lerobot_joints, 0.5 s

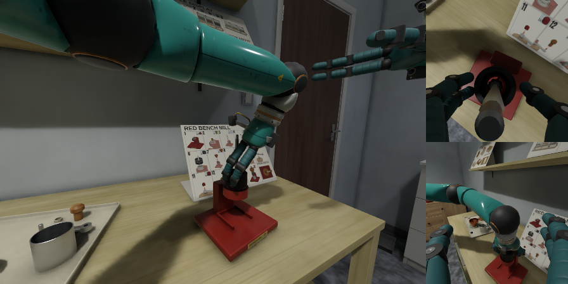R joints 48 45 9 90 121 -83 42, 489 -193 385, 11 99 -7, 99 -10 6, 126, tips 0 -75 146, 12 74 147, -12 74 147. L joints 103 6 -79 44 -106 100 31, 558 -20 146, 18 39 -90, 90 -44 -1, 66, tips 0 42 145, 12 -41 146, -12 -41 146. Torso joints 480. Base. Camera 200 9 276, 99 9 -14, 9 -100 0
{"right_j1.pos": 48.1, "right_j2.pos": 45.1, "right_j3.pos": 9.0, "right_j4.pos": 90.5, "right_j5.pos": 121.3, "right_j6.pos": -82.6, "right_j7.pos": 42.0, "right_grip.pos": 100, "right_thumb_x.pos": 0.0, "right_thumb_y.pos": -74.9, "right_thumb_z.pos": 145.6, "right_index_x.pos": 11.5, "right_index_y.pos": 73.6, "right_index_z.pos": 146.7, "right_middle_x.pos": -11.5, "right_middle_y.pos": 73.6, "right_middle_z.pos": 146.7, "left_j1.pos": 103.4, "left_j2.pos": 6.0, "left_j3.pos": -79.3, "left_j4.pos": 43.9, "left_j5.pos": -105.9, "left_j6.pos": 100.0, "left_j7.pos": 31.2, "left_grip.pos": 52, "left_thumb_x.pos": 0.0, "left_thumb_y.pos": 42.1, "left_thumb_z.pos": 145.2, "left_index_x.pos": 11.5, "left_index_y.pos": -41.2, "left_index_z.pos": 146.0, "left_middle_x.pos": -11.5, "left_middle_y.pos": -40.9, "left_middle_z.pos": 146.1, "t1.pos": 480.2, "forward.pos": 0.0, "left.pos": 0.0, "turn_left.pos": 0.0}

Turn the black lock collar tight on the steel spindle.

{"right_j1.pos": 48.1, "right_j2.pos": 45.1, "right_j3.pos": 9.0, "right_j4.pos": 90.5, "right_j5.pos": 121.3, "right_j6.pos": -82.6, "right_j7.pos": 41.9, "right_grip.pos": 100, "right_thumb_x.pos": 0.0, "right_thumb_y.pos": -74.9, "right_thumb_z.pos": 145.6, "right_index_x.pos": 11.5, "right_index_y.pos": 73.6, "right_index_z.pos": 146.8, "right_middle_x.pos": -11.5, "right_middle_y.pos": 73.6, "right_middle_z.pos": 146.8, "left_j1.pos": 103.4, "left_j2.pos": 6.0, "left_j3.pos": -79.3, "left_j4.pos": 43.9, "left_j5.pos": -105.9, "left_j6.pos": 100.0, "left_j7.pos": 31.1, "left_grip.pos": 40, "left_thumb_x.pos": 0.0, "left_thumb_y.pos": 32.0, "left_thumb_z.pos": 145.7, "left_index_x.pos": 11.5, "left_index_y.pos": -31.7, "left_index_z.pos": 146.5, "left_middle_x.pos": -11.5, "left_middle_y.pos": -38.1, "left_middle_z.pos": 146.6, "t1.pos": 480.2, "forward.pos": 0.0, "left.pos": 0.0, "turn_left.pos": 0.0}
